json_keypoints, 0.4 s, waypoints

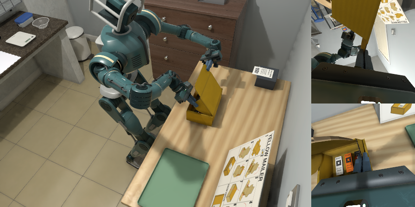R 472 -87 139, 71 1 -70, -1 -100 -3, 2. L 466 99 229, 6 -100 -1, 85 5 52, 2. Base. Camera 727 -926 1153, -34 57 -75, 90 43 -8
{"right": {"points": [386.6, -88.7, 222.5, 472.3, -76.1, 138.8, 472.1, -98.3, 138.2]}, "left": {"points": [458.1, 218.9, 230.2, 475.0, 99.6, 235.1, 456.2, 98.5, 223.6]}, "base": [0.0, 0.0, 0.000]}

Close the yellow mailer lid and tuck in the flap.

{"right": {"points": [387.9, -88.6, 222.1, 472.8, -69.3, 137.5, 472.1, -106.6, 136.5]}, "left": {"points": [457.2, 219.4, 227.6, 473.9, 100.2, 232.0, 456.5, 99.1, 221.7]}}
